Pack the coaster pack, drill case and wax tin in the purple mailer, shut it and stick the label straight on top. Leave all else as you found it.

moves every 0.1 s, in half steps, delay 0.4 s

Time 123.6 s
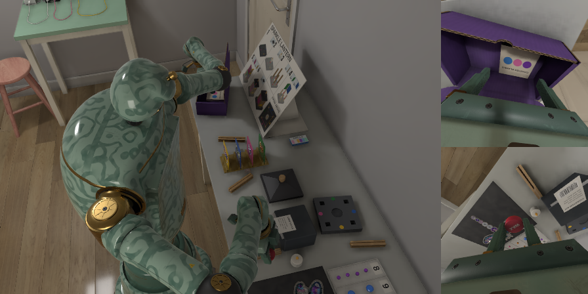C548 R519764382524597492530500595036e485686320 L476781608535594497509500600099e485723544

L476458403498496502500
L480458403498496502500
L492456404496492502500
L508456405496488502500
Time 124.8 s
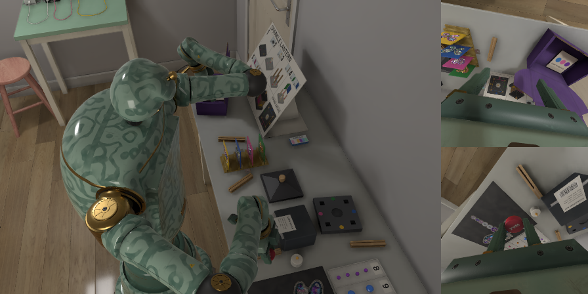C548 R519764381524597492530500595036e485686321 L480750555531595505480501598099e516703499

L583502454498464500500
L579506455498464500500
L571508459500466500500e465530424
L566508464500468500500e453606457
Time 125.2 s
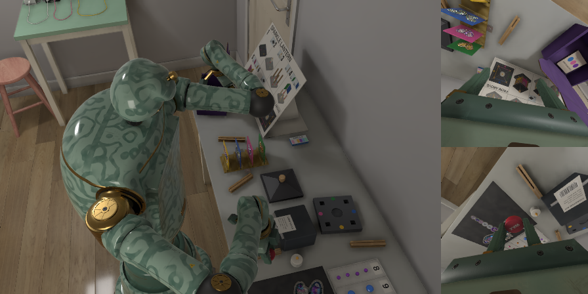C548 R519764381524597492530500595036e485686321 L498747547528595511459502591099e516701477

L564512464500468500500e445644488
L565516458498468500500e446620500
L569516455498466500500e458578503
L569518457498464500500e474544502
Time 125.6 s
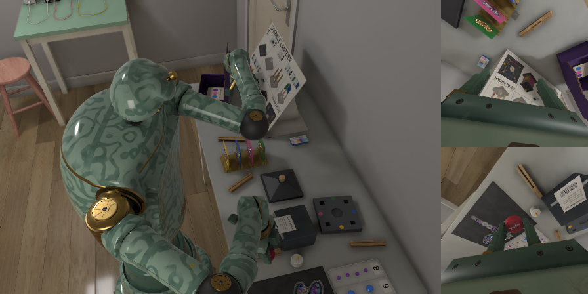C548 R519764381524597492530500595036e485686321 L516747537523596517436502577099e510705456

L570522463498464500500e488520501
L570524469498466500500e497508508
L571528475498466498500e503508520
L567534486498464500500e510510529
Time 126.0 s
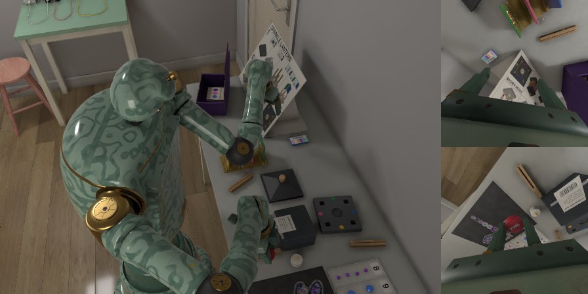C548 R519763381525597492530500595036e485686320 L533751526516596523417501555099e497732454

L566542496500464500500e518502535
L564548504500464500500e522492537
L557558510498464500500e523492545
L547566519498464498500
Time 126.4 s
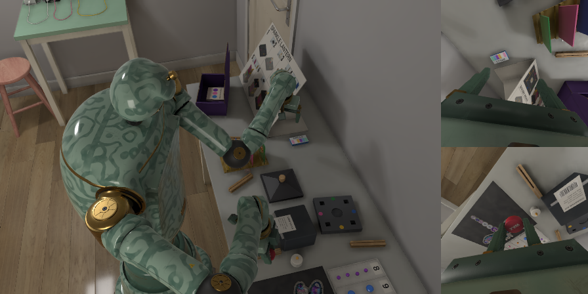C548 R519764381525597492530500595036e485686321 L548757518509596526405501531099e498733457

L534576528498464498500
L518582537498468500500
L504574538498476500500
L500552528500484498500
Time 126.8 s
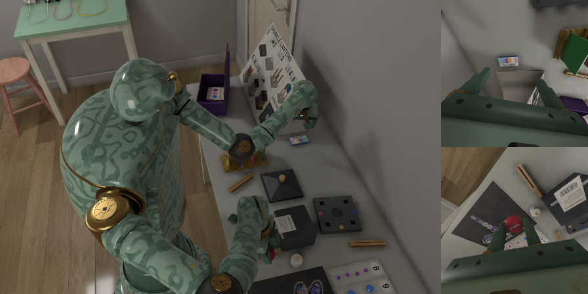C548 R519763381525597492530500595036e485686320 L562769519501596527400500503099e503732466

L497530518500490498500
L497512510
hold
hold
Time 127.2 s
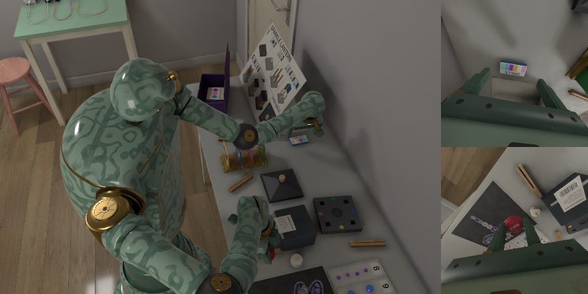C548 R519764381524597492530500595036e485686320 L565786525495597526402499482099e505733477

hold
L500500500
hold
hold
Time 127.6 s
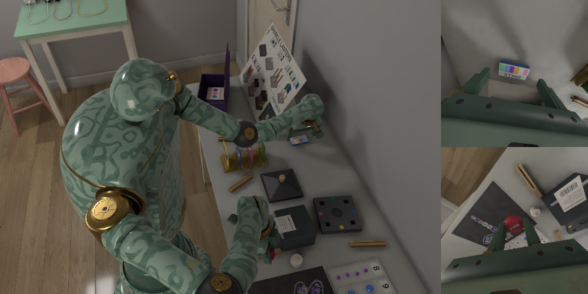C548 R519764381524597492530500595036e485686320 L565789526494597525402500479099e505734478

L498508506
L497520512
L497532514
L497538514
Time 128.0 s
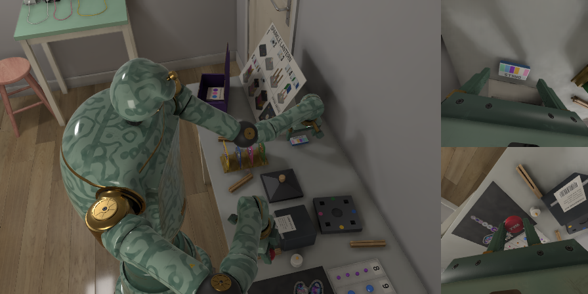C548 R519764381524597492530500595036e485686321 L565789526495597525402500479099e504734478

L497534512
L497526508
L498514504
L498506502
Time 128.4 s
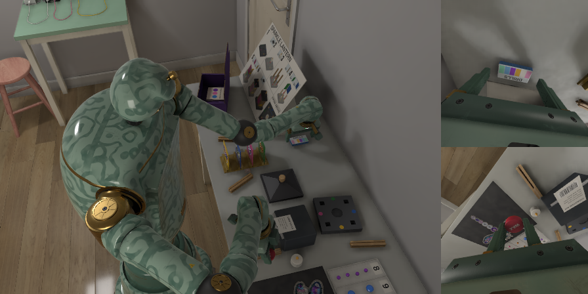C548 R519764381524597492530500595036e485686321 L565796529494597525402500479099e504736482

L498508502500498500468
hold
hold
hold
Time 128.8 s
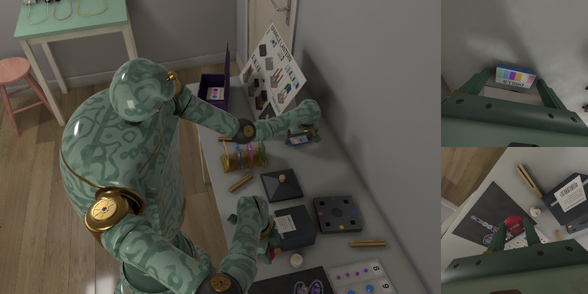C548 R519763381525597492530500595036e484686320 L565799530495597525402500479099e503736484

hold
L500508504500500500494
Le495508510
L502506504e489516521
Le486520527
Le486520531
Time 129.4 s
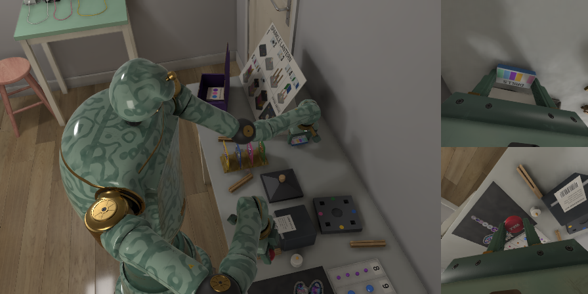C548 R519764381525597492530500595036e485686320 L564799530494597525402500479072e503736484

Le484518531
Le486514533
L500504502e486512535
Le486512535
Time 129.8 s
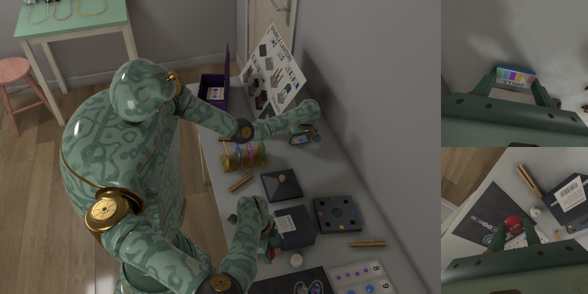C548 R519764381525597492530500595036e485686321 L565799530494597525402500479072e502739488

Le488508537
Le488504537
L500502502e490500537
L500502500e491498539
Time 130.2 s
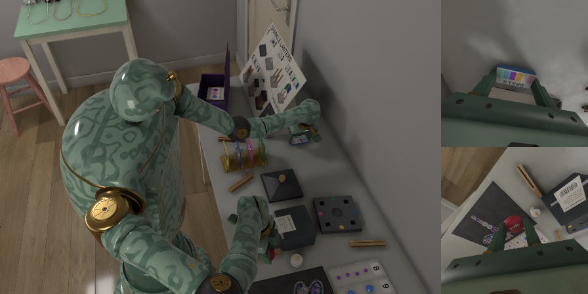C548 R519764381525597492530500595036e485686320 L565799530494597525402500478072e499743496

Le492494539
L500502500500502500500e494490538
L502502500e494488538
Le496486538
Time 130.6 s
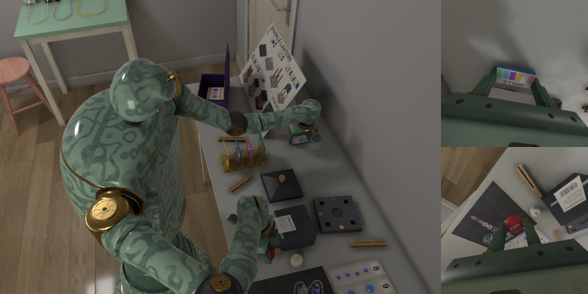C548 R519763381525597492530500595036e485686320 L565799530494597525402500478072e497743502

Le498482536
L502500498e500478534
Le502476532
Le504474530
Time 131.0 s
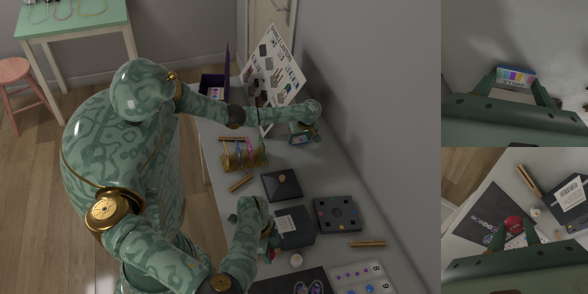C548 R519764381525597492530500595036e485686320 L564799531494597525402500479072e496741513

Le504472528
L500500498e506470526
Le508470524
L500494496e505472520
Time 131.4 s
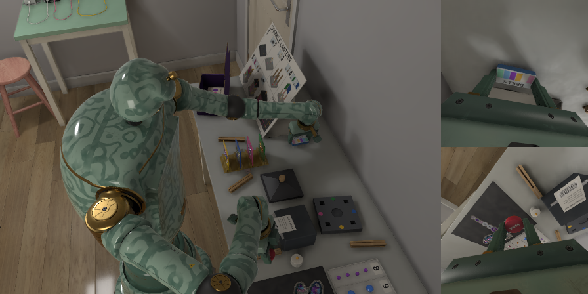C548 R519763381525597492530500595036e485686320 L565799531494597526402500479072e496737518

L501480492e503480514
L503456486500502500500
L500428474500506500500
L500414464500514500500
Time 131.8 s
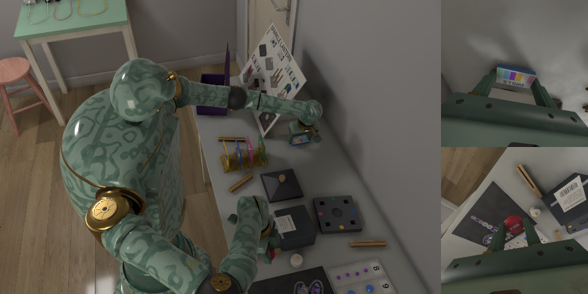C548 R519764381525597492530500595036e485686320 L565800531494597526402500479072e497730524

L495420460500524500500
L489432457500532500500
L487442459500536500500
L487450461500538502500
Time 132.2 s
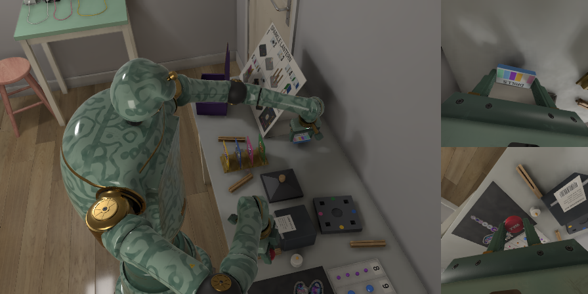C548 R519764381524597492530500595036e485686320 L565788526496597526402500482072e497725529

L487454459500538502500
L487456457500538500500
L487458455500538500500
L487462453500538500500
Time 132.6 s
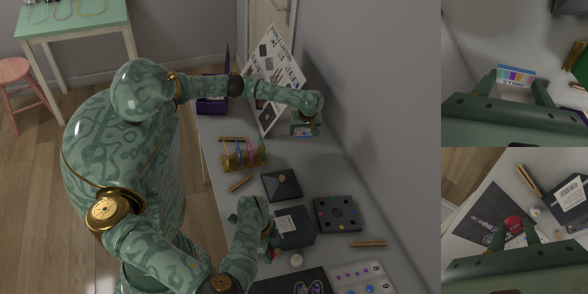C548 R519764381524597492530500595036e485686320 L563774517502597526400500507072e496722533

L487468449500536500500
L487472447500536500500
L486476445500536500500
L486478445500536500500
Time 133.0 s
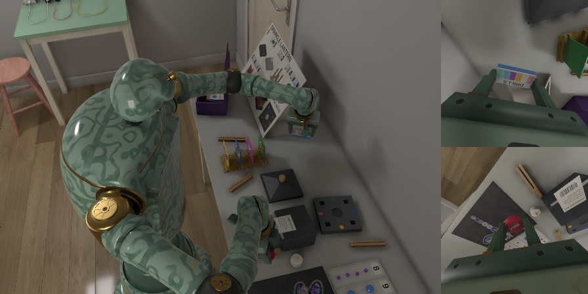C548 R519764381524597492530500595036e485686320 L560765507509597524406500535072e496720534

L486482443500538500500
L488484441500538500500
L486486441500536500500
L484490441500536500500e510512475
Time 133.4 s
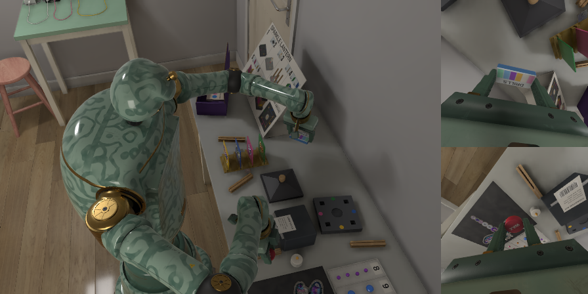C548 R519764381524597492530500595036e485686321 L557759495516597521420500560072e498719533

L484492441500536500500
L484494439500536500500
L484496439500536500500
L484498441500536500500
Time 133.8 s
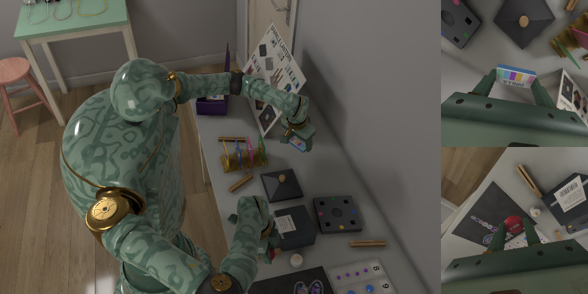C548 R519764381524597492530500595036e485686321 L555757484520597517437500578072e500719530

L482502441500538500500e506522470
L480504441500538500500
L480506441500536500500
L480510441498536500500
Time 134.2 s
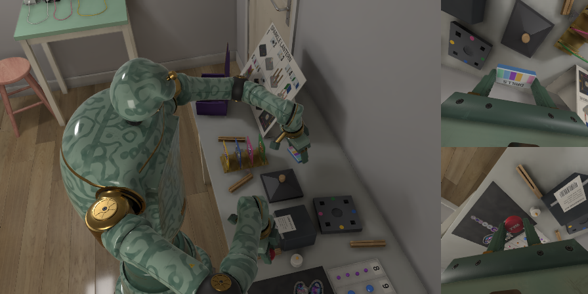C548 R519764381524597492530500595036e485686321 L551755469524597510464499593072e502722523

L480512441498536500500
L480512443500536498500e498530464
L478514441500538500500
L479512447500534500500
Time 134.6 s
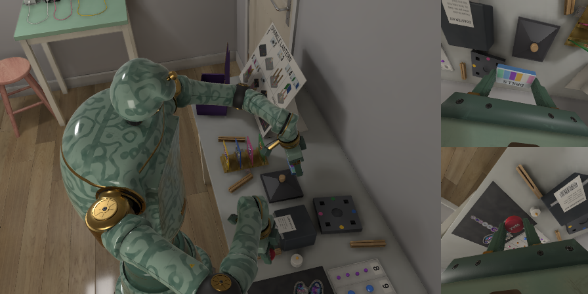C548 R519764381524597492530500595036e485686321 L547757456526597503492499600072e503727516

L483508459500526500500
L488506473500516500500
L495504486498508500500
L498500494
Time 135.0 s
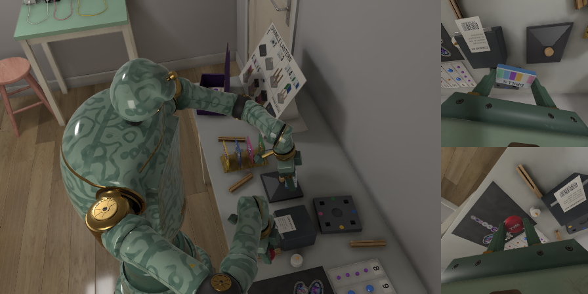C548 R519764381524597492530500595036e485686321 L543760443525597495521500598072e503733508

hold
hold
hold
B498502501
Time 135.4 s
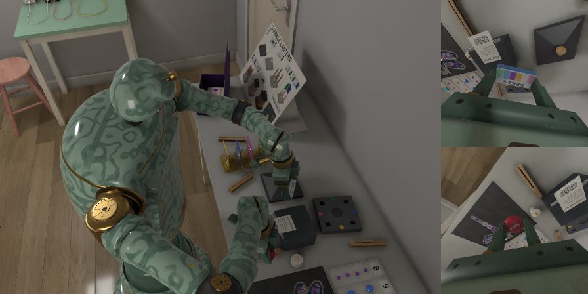C548 R519764381524597492530500595036e485686320 L541761438524597492531500595072e503734505

B495506502
B491510503
B487515505
B483520507
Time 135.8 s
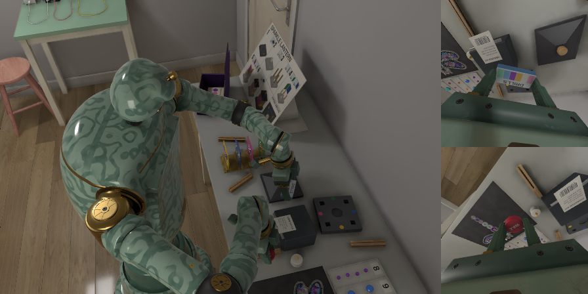C548 R519764381524597492530500595036e485686320 L540761438524597492531500595072e503734505

B480524508
B476528509
B473531511
B471534512
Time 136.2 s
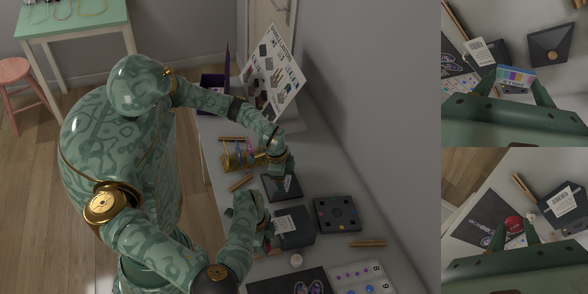C548 R516764388525597493529500596036e483686326 L537761445524597492530500596072e499734511

B468537513
B466539513
B465540513
B464541514
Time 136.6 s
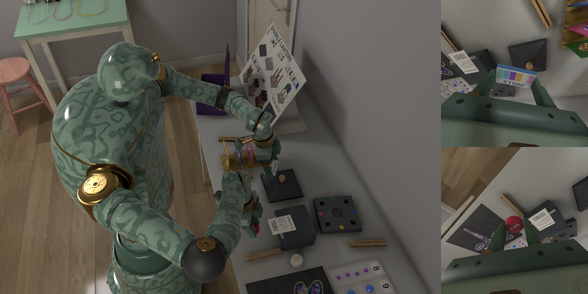C548 R507764408525597493526500597036e475686346 L525761466525597493526500597072e485734531

L500500500502502500500 B464541515
B464541514
B465541514
B465540514
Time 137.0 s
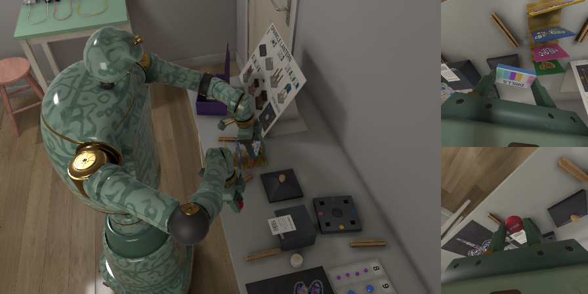C548 R494764432525597494522500598036e466686368 L511761490525597494522500598072e467734554

B467538513
B469536512
B471533511
B474530510
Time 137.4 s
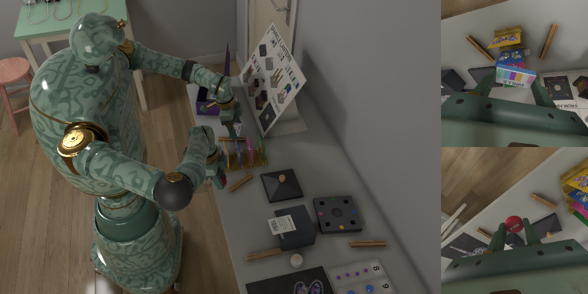C548 R481764455525597495517500598036e455686390 L495761514525597496519500598072e449734576

B478527509
B481523508
B484518506
B488513505
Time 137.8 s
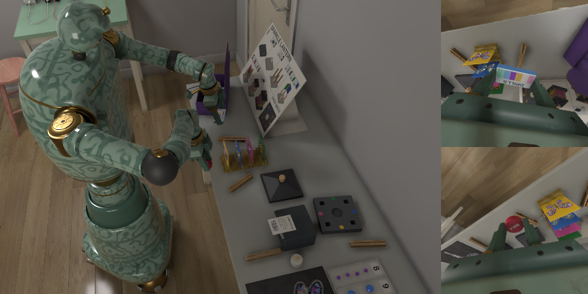C548 R470764472525597496514500599036e448686404 L483761531525597496516500599072e437734589

B492509503
B496505502
B499505501
B500511501
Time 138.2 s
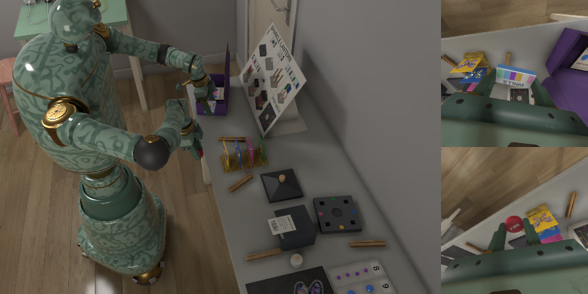C548 R462763484526597497512500599036e440686418 L473761544526597497513500599072e424734603

B499521501
B498532502
B497540504
B497546504
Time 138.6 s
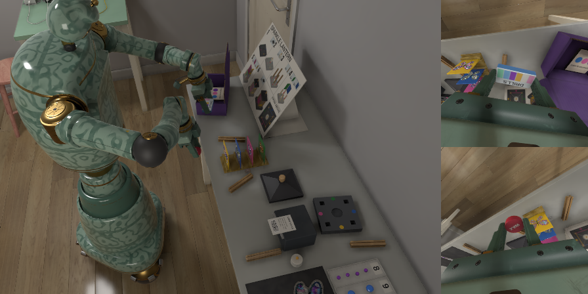C548 R462764487525597497512500599036e439686421 L472761546525597497513499599072e422734606

B497551504
B497554504
L498498502 B496555505
B496554505
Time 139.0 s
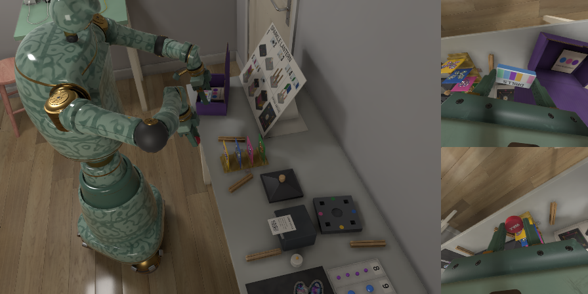C548 R460764502526597497511500599036e439686433 L470761562525597497512500599072e420734618

B497550504
B497544503
B497537503
B498529503
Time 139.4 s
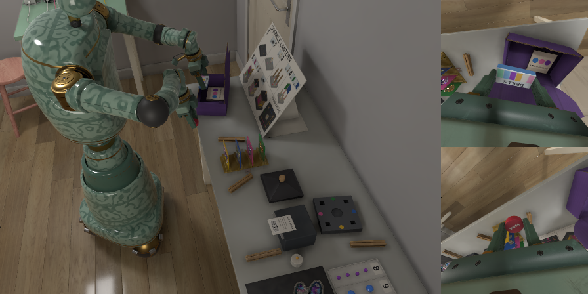C548 R457764528526597497509500600036e437686458 L466761587525597498511500599072e416734642

B499519502
B500509501
hold
hold
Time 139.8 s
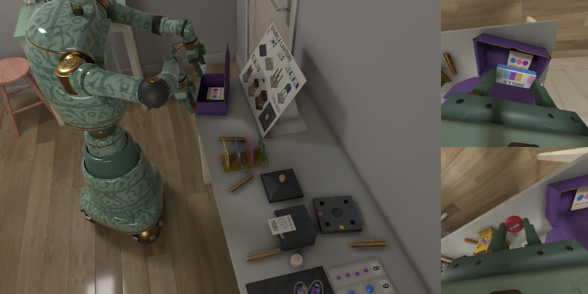C548 R455763549526597498508500600036e435686481 L463761609526597498510500600072e412734666

hold
hold
hold
hold
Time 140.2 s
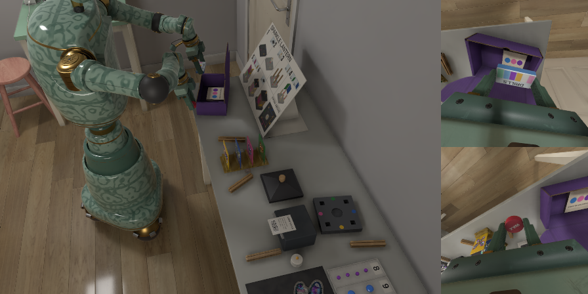C548 R455764551526597498508500600036e435686484 L463761610525597498509500600072e411734668

L508508499
L518522499
L536540496
L550556495
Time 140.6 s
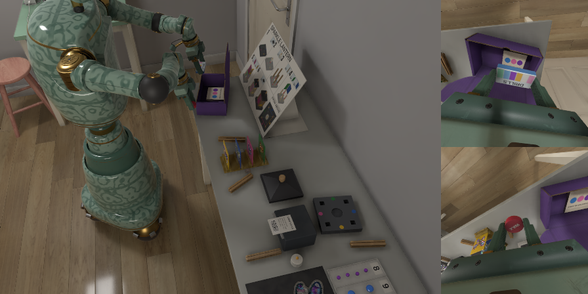C548 R455764551526597498508500600036e435686484 L463761611526597498509500600072e411734668

L556568494
L552576495
L534580498
L514580499
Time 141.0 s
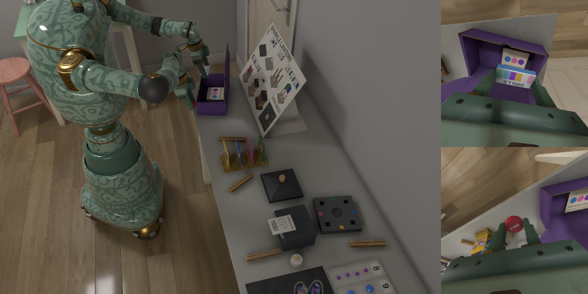C548 R454764551526597498508500600036e435686484 L470769610525597498510499600072e411738662

L504566500
L502548500
L500532500
L498524500
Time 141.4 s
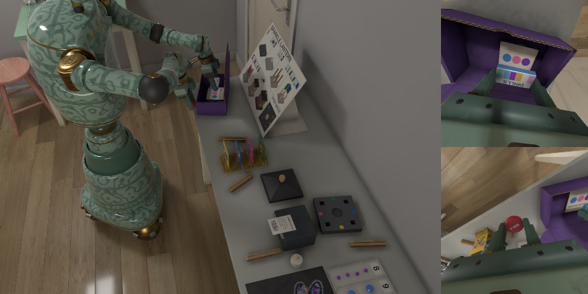C548 R455764551526597498508500600036e435686484 L478787609525597498510499600072e409743656

L498512500
L500502498498498500510
L500500500500498500509
L500500500500500500500
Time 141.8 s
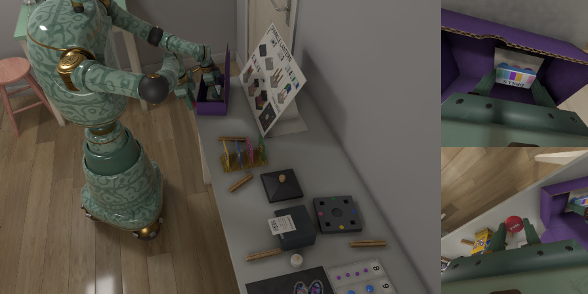C548 R455764551526597498508500600036e435686484 L478795609526597498510499600072e407745655

hold
L498496500
L496484502
L494466500
